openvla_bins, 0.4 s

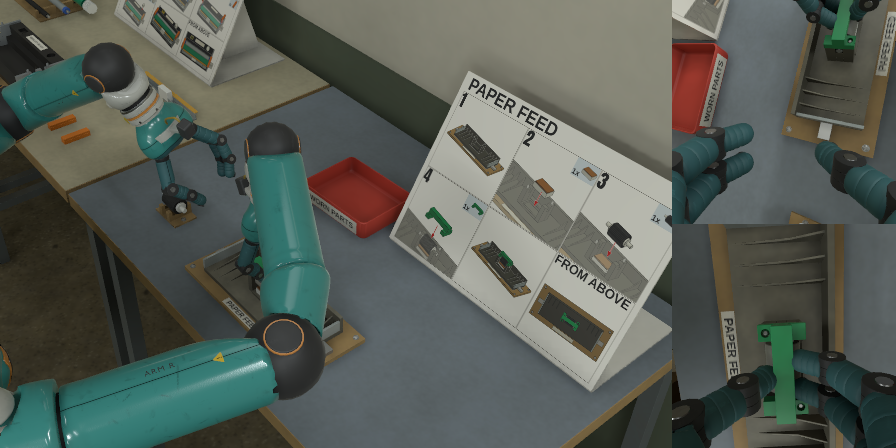R -98 69 1311, -7 70 71, 78 -40 48, 8, tips 0 -13 144, 12 12 145, -12 12 146. L -193 -64 1369, 54 66 51, -59 74 -32, 43, tips 0 31 145, 12 -29 147, -12 -29 147. Base. Camera 957, 1 -77 -63

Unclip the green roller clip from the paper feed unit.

128 125 125 128 128 128 0 128 128 128 128 128 127 128 127 128 128 128 128 128 128 128 88 128 128 128 128 128 128 128 128 128 128 128 128
